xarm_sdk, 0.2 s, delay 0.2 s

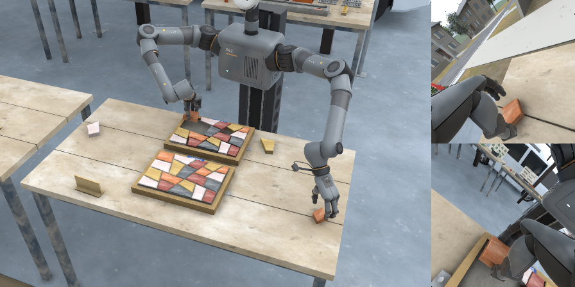R 345 -150 50, 0 0 -100, -98 -18 0, 51, tips 17 11 124, 26 79 125, 6 79 124, -13 42 57. L 593 589 22, -1 1 -100, -56 -83 0, 66, tips 17 -5 124, 27 -87 125, 6 -88 125, -13 -40 66. Base. Camera 1711 788 1190, -67 -40 -63, -51 86 0
right.set_servo_cartesian([344.9, -150.0, 50.0, -179.9, 0.2, -79.5])
right.set_gripper_position(453)
right.move_thumb(16.7, 11.0, 123.5)
right.move_index(26.4, 78.8, 124.7)
right.move_middle(5.6, 78.7, 124.5)
right.move_ring(-13.5, 42.1, 56.7)
left.set_servo_cartesian([593.2, 589.0, 22.1, 179.9, 0.7, -34.3])
left.set_gripper_position(583)
left.move_thumb(17.0, -5.3, 123.7)
left.move_index(27.2, -87.1, 124.7)
left.move_middle(5.6, -88.0, 125.0)
left.move_ring(-13.1, -40.4, 66.4)
base.move(0.0, 0.0, 0.0)

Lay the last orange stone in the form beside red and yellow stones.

right.set_servo_cartesian([343.6, -148.4, 49.4, -179.6, 0.2, -79.8])
right.set_gripper_position(321)
right.move_thumb(17.8, 27.6, 121.8)
right.move_index(25.5, 71.0, 123.9)
right.move_middle(5.6, 69.8, 122.6)
right.move_ring(-13.2, 41.3, 57.1)
left.set_servo_cartesian([595.9, 591.6, 21.3, 180.0, 0.6, -34.3])
left.set_gripper_position(586)
left.move_thumb(17.1, -5.4, 123.7)
left.move_index(27.6, -87.3, 124.8)
left.move_middle(5.6, -88.2, 125.1)
left.move_ring(-13.3, -40.5, 65.7)
